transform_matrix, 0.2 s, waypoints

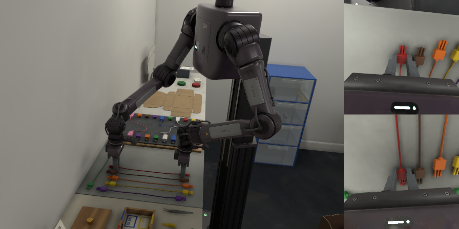R 488 -13 13, 1 -1 -100, 37 93 -1, 21. L 202 101 13, 0 0 -100, 37 93 0, 21. Base. Camera 619 1229 852, -27 -87 -42, -96 27 6
right matrix: -0.928 0.372 0.005 0.488 0.372 0.928 -0.008 -0.013 -0.008 -0.005 -1.000 0.013; gripper: 0.021
left matrix: -0.929 0.369 0.003 0.202 0.369 0.929 -0.002 0.101 -0.004 0.000 -1.000 0.013; gripper: 0.021
base: 0.000 0.000 0.000

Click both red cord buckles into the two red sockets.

right matrix: -0.928 0.373 0.004 0.489 0.373 0.928 -0.005 -0.013 -0.005 -0.003 -1.000 0.016; gripper: 0.000
left matrix: -0.929 0.369 0.004 0.203 0.369 0.929 -0.002 0.101 -0.004 0.000 -1.000 0.016; gripper: 0.000
